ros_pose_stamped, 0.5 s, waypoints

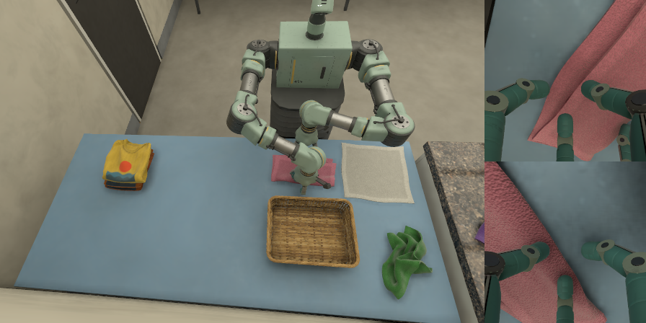R 497 -6 824, -9 0 -100, 46 -89 -5, 38, tips 0 -27 146, 24 14 147, -24 14 147. L 353 -4 852, 8 0 -100, 52 85 4, 38, tips 0 27 147, 23 -13 147, -24 -14 147. Base. Camera 974 -146 1835, -49 -11 -87, -10 99 -7
right_pose: {position: {x: 0.4974, y: -0.0060, z: 0.8245}, orientation: {x: -0.970, y: -0.239, z: 0.043, w: 0.013}}
right_gripper: {position: 0.0384}
right_thumb: {thumb_x: 0.0000, thumb_y: -0.0270, thumb_z: 0.1465}
right_index: {index_x: 0.0236, index_y: 0.0137, index_z: 0.1467}
right_middle: {middle_x: -0.0237, middle_y: 0.0135, middle_z: 0.1466}
left_pose: {position: {x: 0.3529, y: -0.0044, z: 0.8516}, orientation: {x: 0.272, y: 0.962, z: 0.009, w: 0.039}}
left_gripper: {position: 0.0384}
left_thumb: {thumb_x: 0.0000, thumb_y: 0.0274, thumb_z: 0.1467}
left_index: {index_x: 0.0233, index_y: -0.0134, index_z: 0.1468}
left_middle: {middle_x: -0.0236, middle_y: -0.0137, middle_z: 0.1469}
base: {forward: 0.0000, left: 0.0000, turn_left: 0.000}

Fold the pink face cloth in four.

right_pose: {position: {x: 0.4743, y: -0.0060, z: 0.8208}, orientation: {x: -0.970, y: -0.239, z: 0.042, w: 0.013}}
right_thumb: {thumb_x: 0.0000, thumb_y: -0.0274, thumb_z: 0.1468}
right_index: {index_x: 0.0242, index_y: 0.0139, index_z: 0.1462}
right_middle: {middle_x: -0.0240, middle_y: 0.0135, middle_z: 0.1469}
left_pose: {position: {x: 0.3555, y: -0.0044, z: 0.8451}, orientation: {x: 0.272, y: 0.962, z: 0.009, w: 0.040}}
left_gripper: {position: 0.0389}
left_thumb: {thumb_x: 0.0000, thumb_y: 0.0274, thumb_z: 0.1472}
left_index: {index_x: 0.0232, index_y: -0.0133, index_z: 0.1468}
left_middle: {middle_x: -0.0234, middle_y: -0.0137, middle_z: 0.1470}
base: {forward: 0.0000, left: 0.0001, turn_left: 0.000}
